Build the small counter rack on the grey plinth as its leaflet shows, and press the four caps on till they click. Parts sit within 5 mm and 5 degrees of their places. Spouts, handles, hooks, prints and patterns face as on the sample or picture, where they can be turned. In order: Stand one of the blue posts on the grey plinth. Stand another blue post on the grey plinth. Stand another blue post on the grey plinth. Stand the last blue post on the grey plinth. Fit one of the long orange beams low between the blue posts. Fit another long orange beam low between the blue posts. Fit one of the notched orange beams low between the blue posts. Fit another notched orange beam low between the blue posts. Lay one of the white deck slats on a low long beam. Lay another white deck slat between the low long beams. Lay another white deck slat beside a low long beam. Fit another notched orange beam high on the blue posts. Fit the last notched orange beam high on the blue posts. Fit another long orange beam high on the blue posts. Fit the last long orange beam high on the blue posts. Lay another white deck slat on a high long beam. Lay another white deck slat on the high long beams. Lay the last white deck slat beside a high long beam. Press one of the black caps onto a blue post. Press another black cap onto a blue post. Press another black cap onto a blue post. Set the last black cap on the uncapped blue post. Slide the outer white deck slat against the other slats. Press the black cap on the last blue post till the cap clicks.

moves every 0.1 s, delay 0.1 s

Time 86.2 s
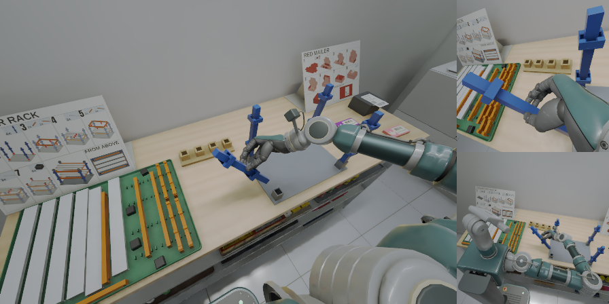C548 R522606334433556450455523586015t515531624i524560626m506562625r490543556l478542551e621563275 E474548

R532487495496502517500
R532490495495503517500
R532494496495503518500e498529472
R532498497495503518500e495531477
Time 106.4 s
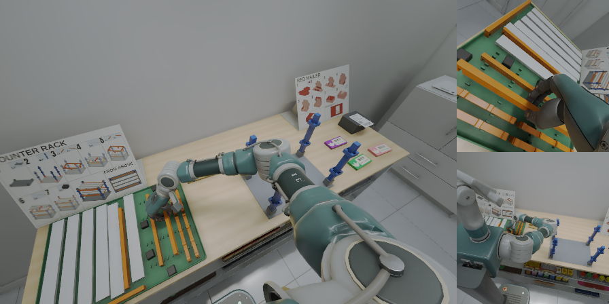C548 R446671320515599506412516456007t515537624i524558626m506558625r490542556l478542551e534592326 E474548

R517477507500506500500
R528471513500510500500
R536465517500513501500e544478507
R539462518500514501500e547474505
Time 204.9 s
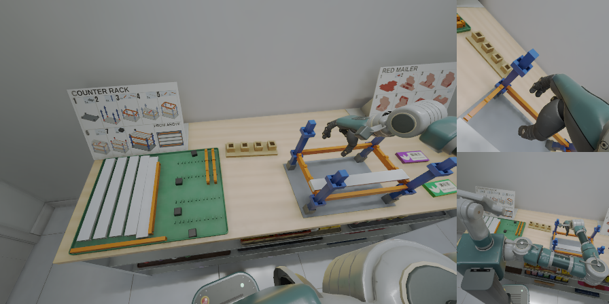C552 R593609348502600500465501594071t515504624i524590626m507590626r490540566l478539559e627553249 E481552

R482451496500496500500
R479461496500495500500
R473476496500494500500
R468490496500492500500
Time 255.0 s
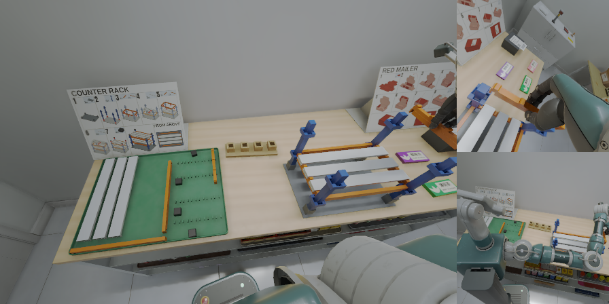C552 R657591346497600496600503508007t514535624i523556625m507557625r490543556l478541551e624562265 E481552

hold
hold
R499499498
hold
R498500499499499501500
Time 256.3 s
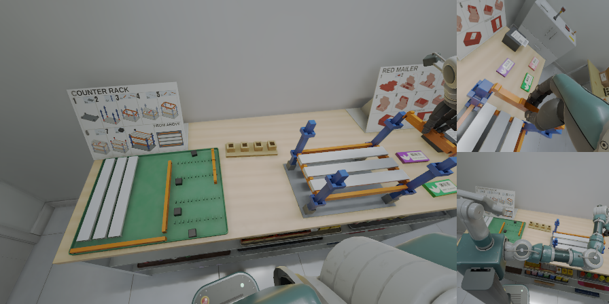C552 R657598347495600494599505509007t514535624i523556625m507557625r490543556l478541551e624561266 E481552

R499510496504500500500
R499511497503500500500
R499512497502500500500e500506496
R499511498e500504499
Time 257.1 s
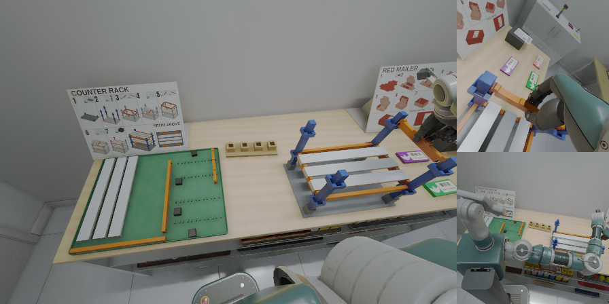C552 R657606347495600498599505510007t514535624i523556625m507557625r490543556l478541551e625564262 E481552

R499504499
hold
hold
hold
R499499498t502510497i500493497m499496498
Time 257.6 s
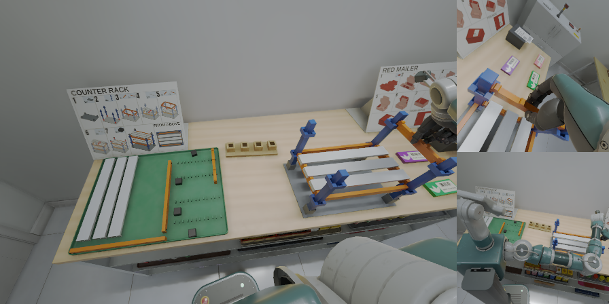C552 R657608347495600498599505510007t514535624i523556625m507557625r490543556l478541551e625564262 E481552

Rt500501500i500499500m500499500
Rt500499500i499501500m500501500
Rt500499500i499502500m500502500
Rt500498500i499502500m500502500
Rt500498500i500503500m500502500
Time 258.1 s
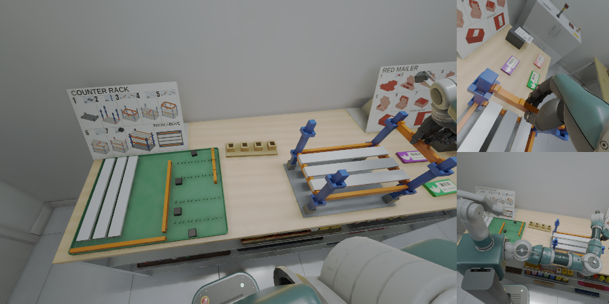C552 R657608347495600499599505510012t514532625i522559626m506559625r490543556l478541551e625564262 E481552

Rt500493500i500508500m500507500r500498504l500500502
Rt501495500i501508500m500507500r500499504l500499503
Rr500498507l501498506
hold
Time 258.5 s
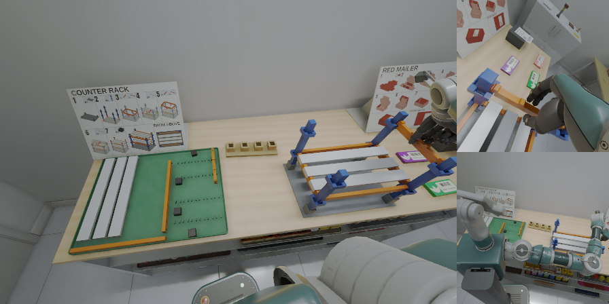C552 R657608347495600499599505510025t515527625i523567626m506566625r490541561l478540554e625564262 E481552

Rr500501503l500500503
Rr500500502l500500502
R498496499r500500502
R498489499
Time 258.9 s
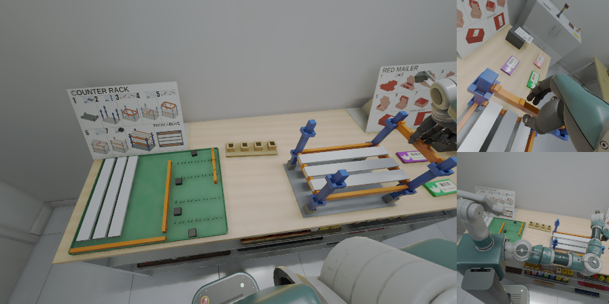C552 R657608347495600499599505510026t515526625i523567626m506567625r490541565l478539558e625564262 E481552

R497480499500499500500t500502500i500498500r500499501l501500501
R495473499500496500500t501507498i500496499m500497499
R489474500500492500500t500503500m500498500
R482483500500488499500t500504499
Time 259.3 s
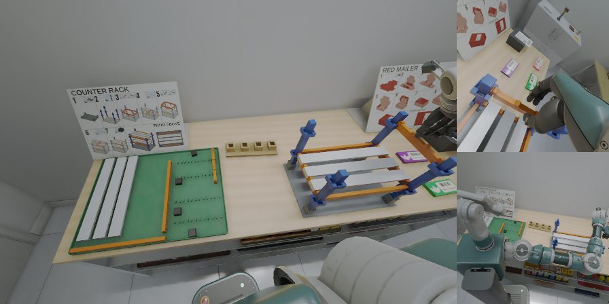C552 R655599347495600498599505515019t516531624i523564625m506565625r490540566l479539559e625564262 E481552

R476492500500484499500t501509498i500495499m500496499r500501498l500500498
R474497501500481500500t499500500i500501500m500499500r500501500l500500501e500508489
R472497501500479500500t500506499i500498500m500496499r500500499l500500499e499511491
R472498501500479500500t499495502i500501501m500500501r500500501l500500501e499510491
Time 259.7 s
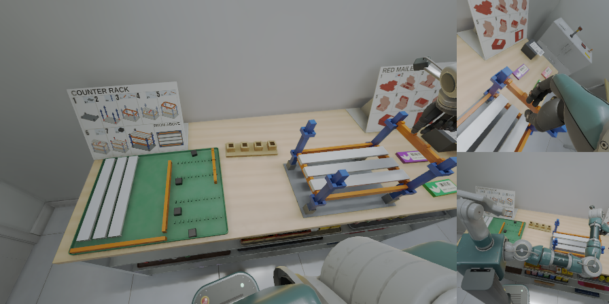C552 R646597348496600497593505536013t515535623i523562625m506563625r490541565l479539559e625566259 E481552

R472497501500480500500t500502500i500498500m500498500e500505491
R472498501501480500500t500495501i500501500m500501500r500500501e500504492
R472497501501479500500m500501500
R472497501500479500500
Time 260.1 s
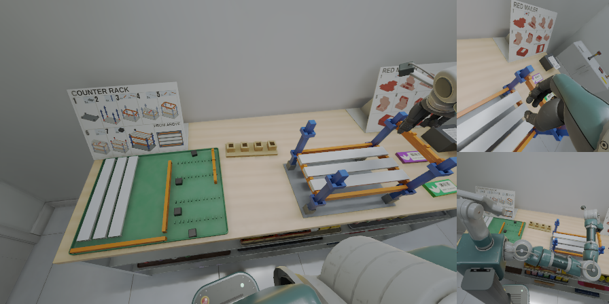C552 R634596348497600497577504564015t515532624i523562625m506562625r490540566l479539559e625569254 E481552

R471497502500480500500
R471498502500480500500
R472497501500480500500
R473497501500480500500e499505498
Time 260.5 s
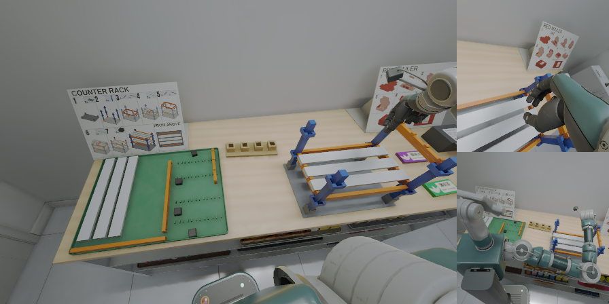C552 R623595349498600496555505583017t515531624i523563625m506563625r490540566l479539559e625569253 E481552

R472497501501479500500e499505498
R472498501501479500500e499504500
R472498501500480500500
R471497502500480500500
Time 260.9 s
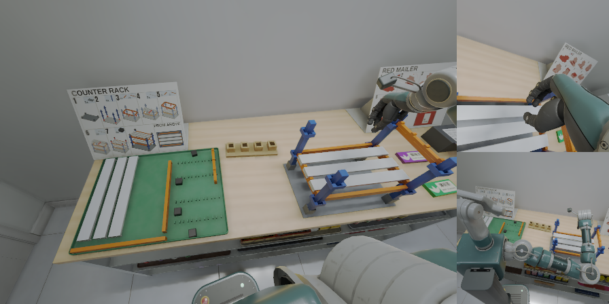C552 R613595350499600496532504595017t515531624i523563625m506563625r490540566l479539559e625571253 E481552

R471497502500480500500
R472497501500480500500
R472497501500479500500
R472497501500479501500e499501508
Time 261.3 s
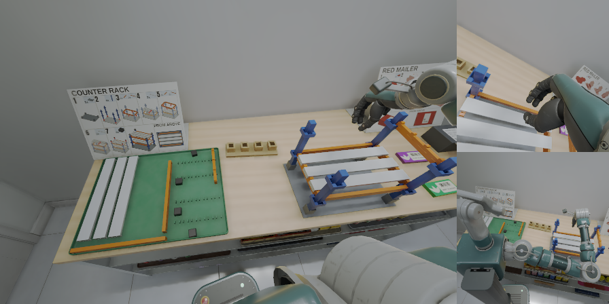C552 R601593351500600496500504600017t515531624i523563625m506563625r490540566l479539559e625569255 E481552

R472498501500480501500
R472498501500480500500
R472498501500480500500
R472497501500480500500
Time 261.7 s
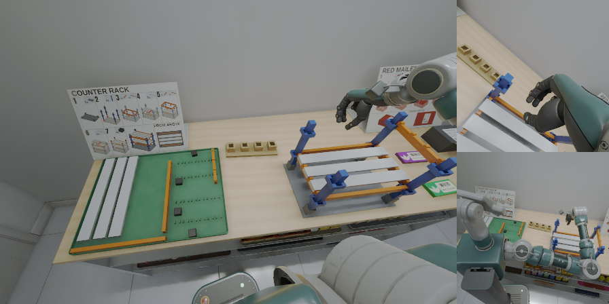C552 R590593352501600495471505596017t515531624i523563625m506563625r490540566l479539559e625568259 E481552

R472498502501480500500
R472499502501479500500
R473499501500480501500
R473499501500481501500
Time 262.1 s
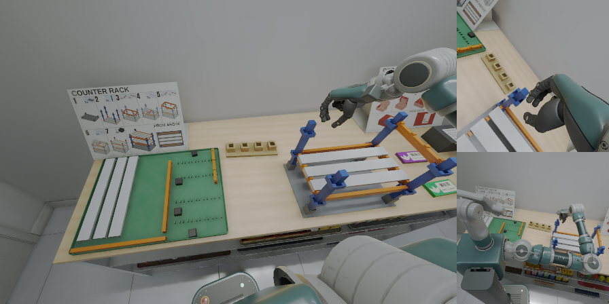C552 R580593353502600497448504585017t515531624i523563625m506563625r490540566l479539559e625565262 E481552

R475499501500483501500
R477500501500486500500
R477502501500489500500
R475505501501491500500
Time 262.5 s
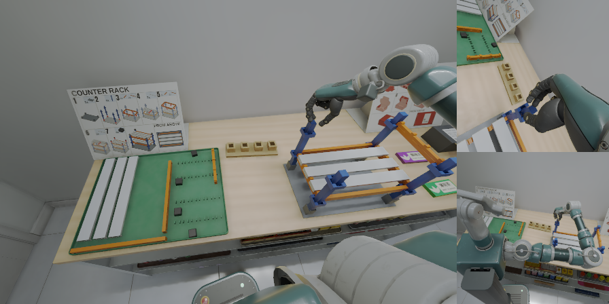C552 R571593353502600496430504571017t515531624i523563625m506563625r490540566l479539559e624560268 E481552

R469513501501490501500
R462523502500488500500
R456531503500486500500
R453535503500485500500
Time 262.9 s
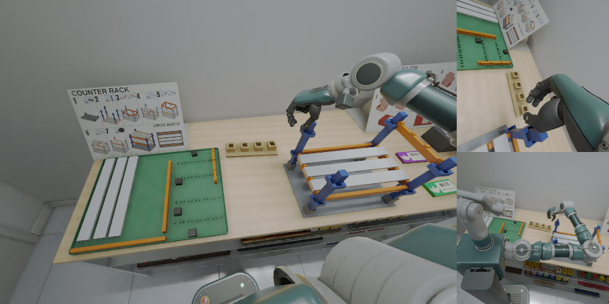C552 R557599355502600497420503560017t515531624i523563625m506563625r490540566l479539559e622556275 E481552

R452537503500485501500
R452537503501485501500
R452537503501485501500
R452537503501485501500
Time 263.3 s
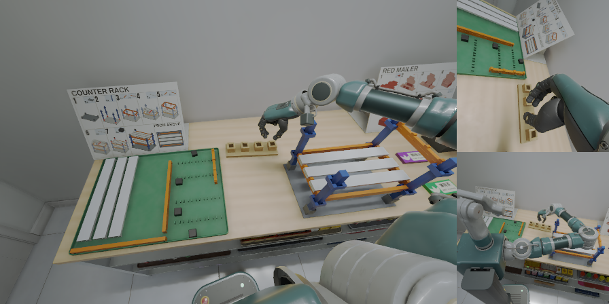C552 R539614356502600497409503541017t515531624i523563625m506563625r490540566l479539559e616549290 E481552

R452537503500485500500
R452537503501485500500
R452536502501484501500
R452536502501485501500
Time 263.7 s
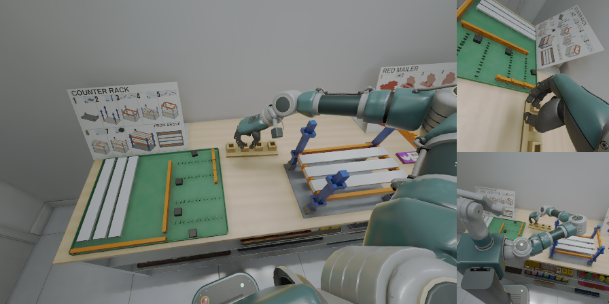C552 R518632358502600498402502518017t515531624i523563625m506563625r490540566l479539559e598549311 E481552

R452536502500485501500e455521534
R452537503500485500500
R454535503501485500500
R458534502501487501500
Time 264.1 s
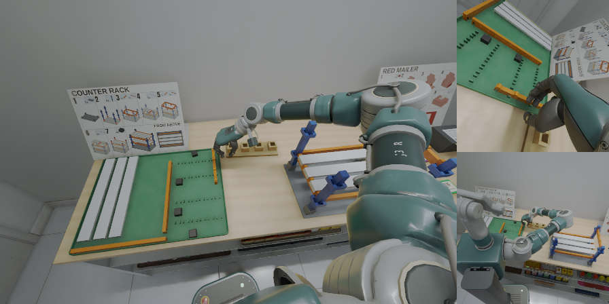C552 R501645359502600498400502499017t515531624i523563625m506563625r490540566l479539559e584556321 E481552

R468528501501490501500
R482521500500494500500
R493512499
R498505498
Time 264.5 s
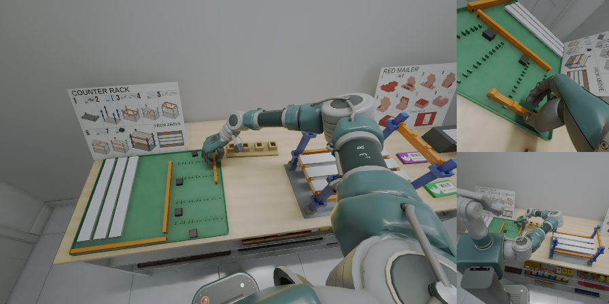C552 R490656360502600498401502486017t515531624i523563625m506563625r490540566l479539559e570567326 E481552

R500501499
Re498499501
hold
hold
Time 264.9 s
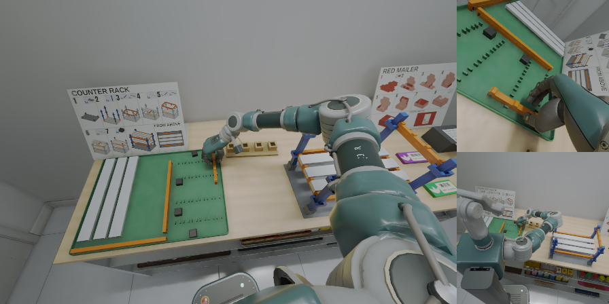C552 R490657360502600498401502486017t515531624i523563625m506563625r490540566l479539559e569567326 E481552

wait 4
R500499499
hold
hold
hold
R499502498501500501500
R499507498
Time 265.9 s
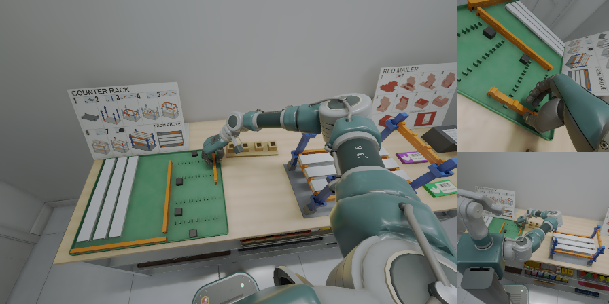C552 R490657360502600498401502486017t515531624i523563625m506563625r490540566l479539559e569567326 E481552

R499513498
R499517498
R499516498
R499511498
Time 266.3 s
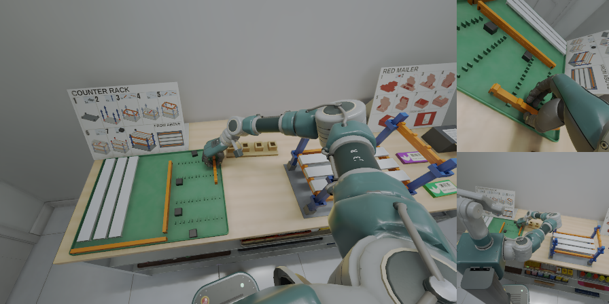C552 R490663360501600499401501486017t515531624i523563625m506563625r490540566l479539559e568572326 E481552

R499504499
hold
hold
Rt500503500i500499500m500498500
Rt500505500i500496500m500496500
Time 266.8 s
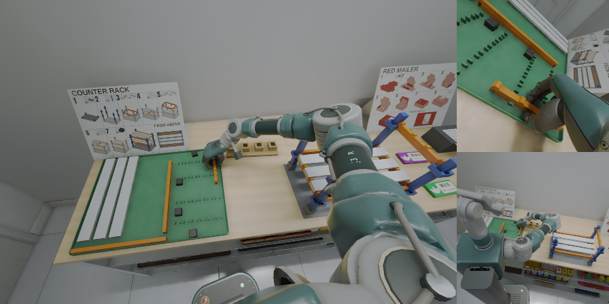C552 R490665360501600499401501486016t515531624i523563625m506562625r490540566l479539559e567573325 E481552

Rm500496500
Rt500504500i500496500m500495500
Rt500499500i500496500m499500500
Rt500501500i500501500m500499500
Rt501510497i500498499m500496498r500500499l500500499
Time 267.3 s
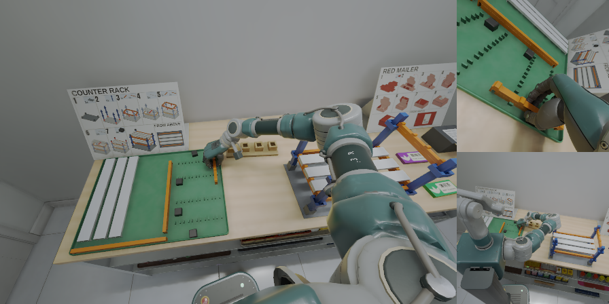C552 R490664360501600499401501486010t515533625i524559625m506559625r490540566l479539559e567573326 E481552

Rt502518493i499494497m500492496r500500497l500500497
Rt502522491i498490496m499490495l501500497
R499497498t502520492r500500497
R499493498t502519493r500500497l501501498
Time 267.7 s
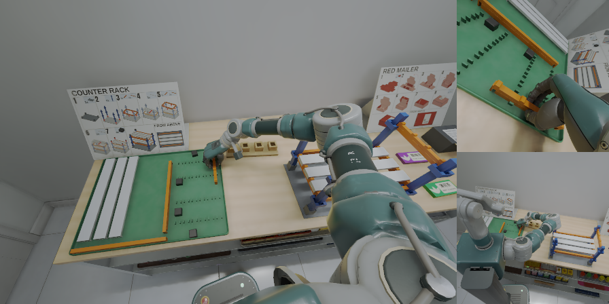C552 R490665360501600499401501486007t515537624i523559625m506559625r490540563l479539557e567573325 E481552

R500486499l500500498
R500481499r500500497l500500498e502487503
R499475499l500500498
R499474498r500501497l500501498
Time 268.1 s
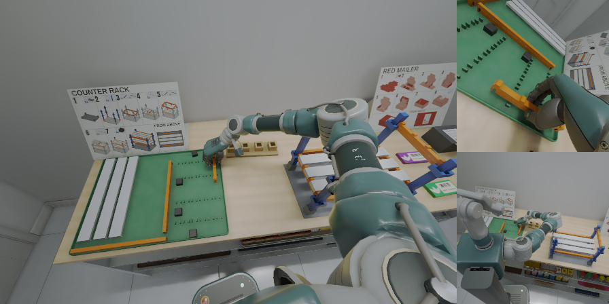C552 R490659360501600499401501486007t515537624i523559625m506558625r490540560l479540554e569570326 E481552

R499482498
R500493498
Rr499501498l500501499
hold
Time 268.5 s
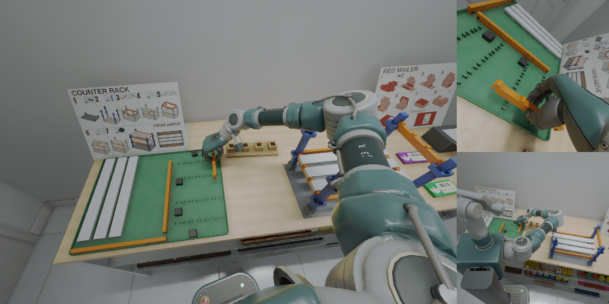C552 R490654360501600499401501486007t515537624i523559625m506558625r490541557l479541552e570565326 E481552

R500498498
R504495497
R509491496
R519483493
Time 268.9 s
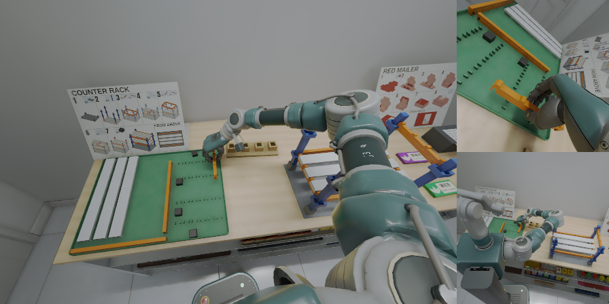C552 R491653360501600499401501486007t515537624i523559625m506558625r490542556l478541552e571565326 E481552

R529476490500499500500
R537469488
R541467487e538481480
R541465487e539482476
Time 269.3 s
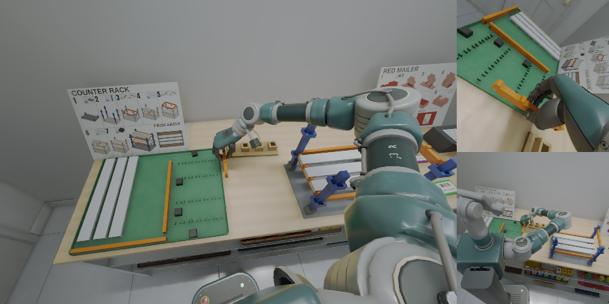C552 R506641355501600499401501485007t515537624i523559625m506558625r490542556l478541551e587557319 E481552

R541465486e539484473
R542466486e537489470
R542465487499499501500e535491467
R542465487e531492467
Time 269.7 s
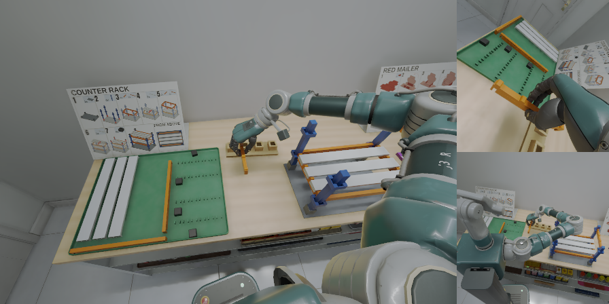C552 R523627351500600499401500485007t515537624i523559625m506558625r490542556l478541551e602552307 E481552

R542465486
R542465486
R542465487
R542465487
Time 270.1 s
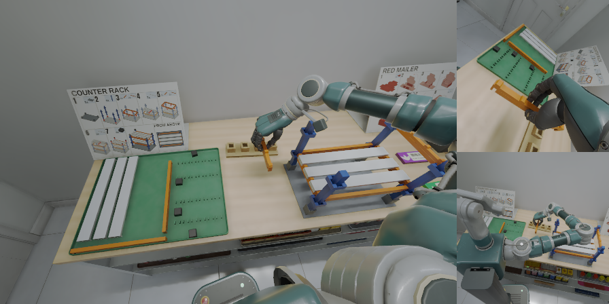C552 R538615346499600499401499485007t515537624i523559625m506558625r490542556l478541551e612550296 E481552

R542465487500500500500
R541465486t501519493r500501499l500500499
R541465486500499500500
R540467487499499500500
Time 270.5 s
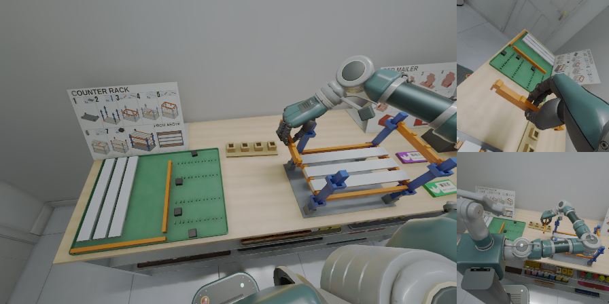C552 R557599341498600499401498484007t515537624i523559625m506558625r490542556l478542551e621552279 E481552

R537470488
R531478490
R526487492
R524494492
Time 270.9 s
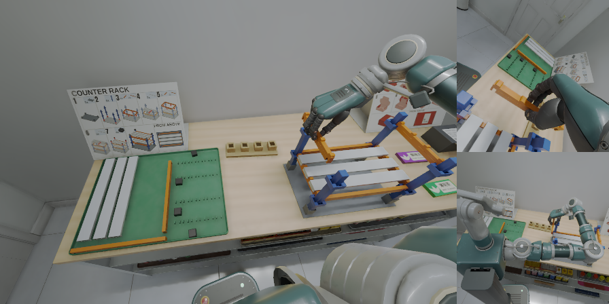C552 R569591338498600498401497484007t515537624i523559625m506558625r490543555l478541551e623554273 E481552

R523498492500500500500
R516504494
R508508496
R501507498
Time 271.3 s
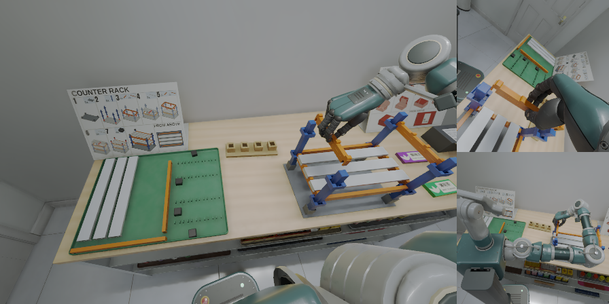C552 R577592336497600498401497484007t515537624i523559625m506558625r490543555l478541551e624555269 E481552

hold
hold
hold
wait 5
R498499498503499501500e500505497
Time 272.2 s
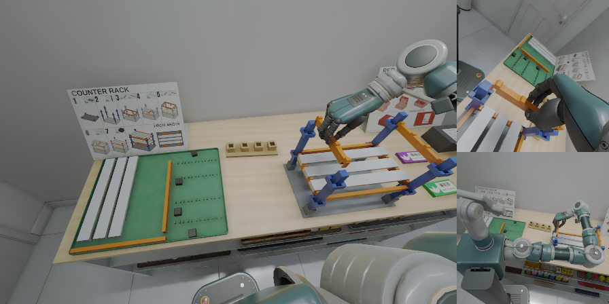C552 R577593335498600498401497484007t515537624i523559625m506558625r490543555l478541551e624555268 E481552

R498499498505499501500
R498501498505500501500
R499505497504500500500
R499507497502500500500
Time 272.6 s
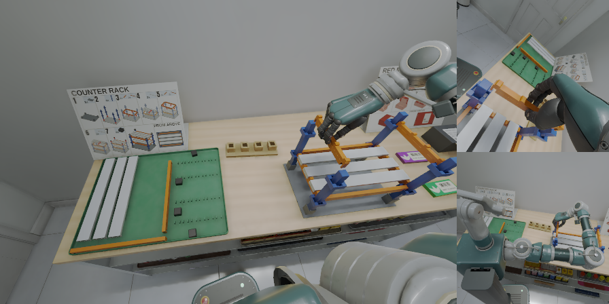C552 R577593335496600503402497483007t515537624i523559625m506558625r490543555l478541551e625557266 E481552

R500506496
R500506497499500500500
R499508499498500500500
R499510500496500500500
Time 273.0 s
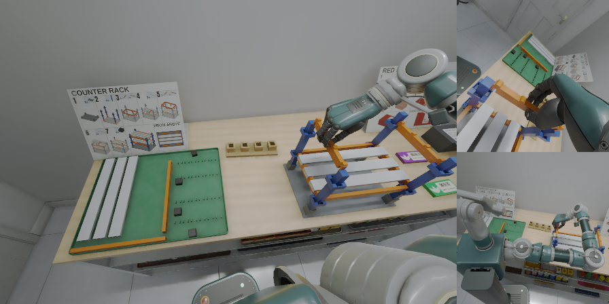C552 R577597335496600504402497483007t515537624i523559625m506558625r490543555l478541551e625557265 E481552

R499511501496500499500
R499512500497500499500
R498512500498500499500
R499511499
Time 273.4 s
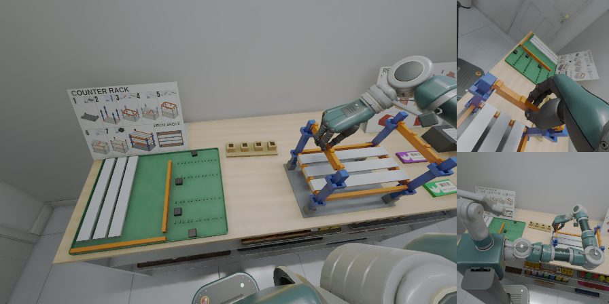C552 R577602335497600499402497483007t515537624i523559625m506558625r490543555l478541551e625556267 E481552

R499510499
R500510498
R500509498
R499506499
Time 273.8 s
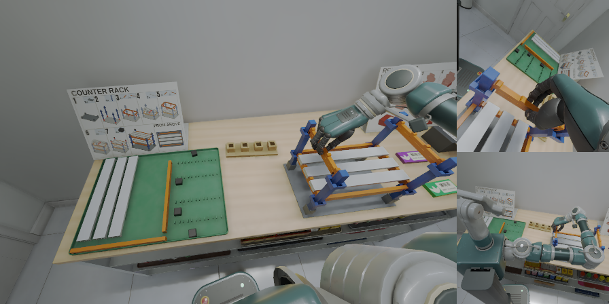C552 R577606335497600498401497483007t515537624i523559625m506558625r490543555l478541551e625556267 E481552

R499503499
R499501499
hold
hold
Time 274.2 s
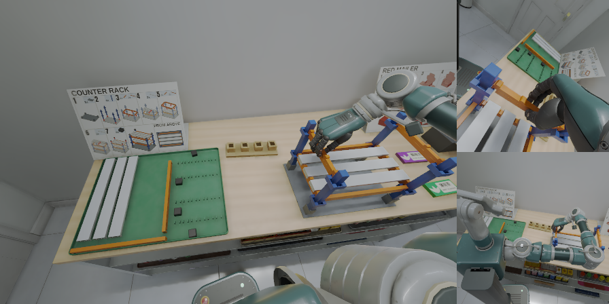C552 R577608335497600498401497483007t515537624i523559625m506558625r490543555l478541551e625556268 E481552

R499500498t500509497i500495499m500495498
Rt501500500i500499500m500499500
Rt500499500i500501500m500501500
Rt500499500i500502500m500502500
Rt500499500i500503500m500503500
Rt500498500i500503500m500503500
Rt500493500i500506500m500506500r500500503l501499503
Rt500493500r500499504l500499503
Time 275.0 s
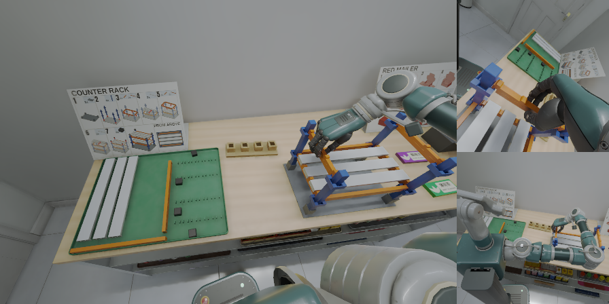C552 R577608335497600498401497483017t515532624i523564625m506563625r490542556l478541551e625556268 E481552

Rm500504500r500498507l501498506
Rr500499504l500499503
R499496499
R499490499r500500502l500500502
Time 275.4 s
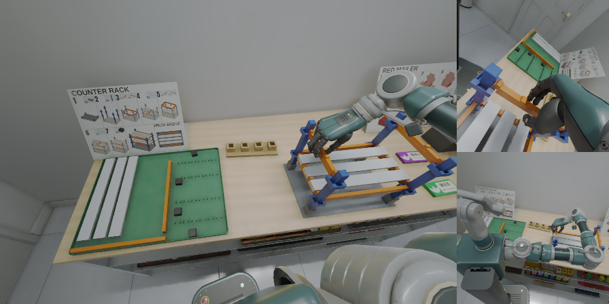C552 R577608335497600498401497483025t515527624i523567625m506567625r490541562l478539556e625556268 E481552

R498481499t500501500i500501500r500499504l501500504
R497473499t501507499i500498500m500497499r500499503l501500502
R492474500t500502500i500499500m500498500r500500502l501500502
R486484501t500503500i500499500m500498500l501500500
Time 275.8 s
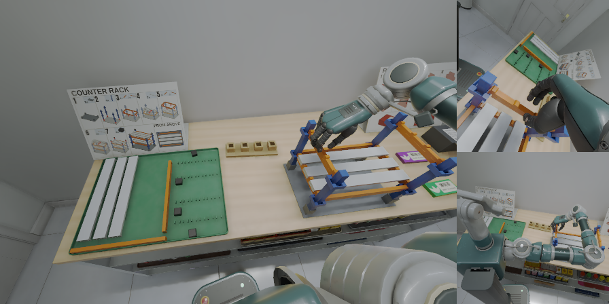C552 R576599336497600498401497483020t516531624i523566625m506565625r490540566l479539559e624556268 E481552

R477493503t501510498i500495499m500495499r500501498l500500498
R470498505t500501500i500499500m500499500r500500501l500499500
R465502507t500506498i500496499m500496499r500500499l500500499
R463508507t499494501i500501501m500502501r500500501l500500501
